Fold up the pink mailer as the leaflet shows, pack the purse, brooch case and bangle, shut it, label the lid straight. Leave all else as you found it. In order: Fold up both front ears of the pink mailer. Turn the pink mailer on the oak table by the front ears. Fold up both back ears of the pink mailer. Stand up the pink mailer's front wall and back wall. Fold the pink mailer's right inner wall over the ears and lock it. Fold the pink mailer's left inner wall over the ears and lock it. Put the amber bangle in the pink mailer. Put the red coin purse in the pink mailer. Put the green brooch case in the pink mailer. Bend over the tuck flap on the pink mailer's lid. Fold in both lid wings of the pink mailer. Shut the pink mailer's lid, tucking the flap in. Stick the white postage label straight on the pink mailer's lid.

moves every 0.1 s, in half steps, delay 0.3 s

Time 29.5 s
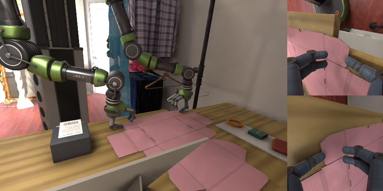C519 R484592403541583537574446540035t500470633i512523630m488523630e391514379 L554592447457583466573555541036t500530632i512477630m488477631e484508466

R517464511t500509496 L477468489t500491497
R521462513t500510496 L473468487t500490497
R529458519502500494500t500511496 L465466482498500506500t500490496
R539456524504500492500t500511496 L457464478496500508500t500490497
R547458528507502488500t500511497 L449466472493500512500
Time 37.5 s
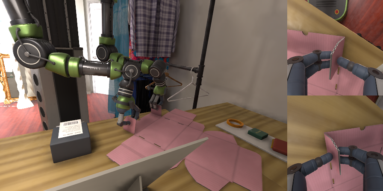C519 R489587394521595522557470577013t500485628i512514630m488514631e404512381 L521587436486597480558524578012t500515629i512485631m488486631e444513473

Rt500499500
hold
hold
R498494500 L498494500
R498478500 L498476500
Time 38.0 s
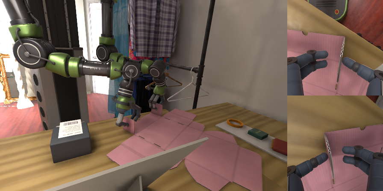C519 R489587394521595522557470577029t500476629i512523631m488523631e404512381 L521587436486597480558524577029t500524630i512477631m488477631e444513473

R498458500 L498458500
R498444500 L498444500
R502442492500500498500 L506440498498502500500
R514456459500498494500 L537448486490504500500
R533474424499496488500 L575464475480508501500
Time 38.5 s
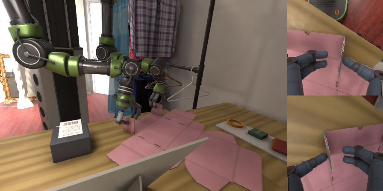C519 R490583394521595522557470576030t500476629i512523631m488523631e404512381 L521583436486597480558524577030t500524630i512477631m488477631e443513473

R545494398499496484500 L605486469470510501500
R555506387497494478500 L619508471466512502500
R561518389497494472500 L623522472466510500500
R565524393496492466500 L623528472466506498500
R569526397498494466500 L621526471470504495500
